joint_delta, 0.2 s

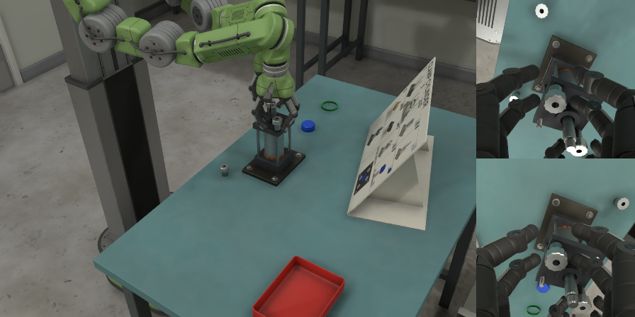R joints -15 25 44 39 127 139 -59, 607 -53 189, 0 0 -100, -93 -36 0, 34, tips 18 -25 146, 18 25 147, -18 26 146, -18 -26 146. L joints -19 3 64 46 119 148 -20, 530 44 188, 0 0 -100, 93 36 0, 33, tips 19 25 147, 18 -25 146, -18 -25 146, -18 25 147. Torso joints 830. Base. Camera 1219 -993 935, -49 62 -61, 81 59 -5

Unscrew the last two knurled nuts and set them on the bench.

R499485480558464547741482t500510500i500489500m500490500r500510500 L504505529446541447263482t500489500i500510500m500509500r500490500 B500500500
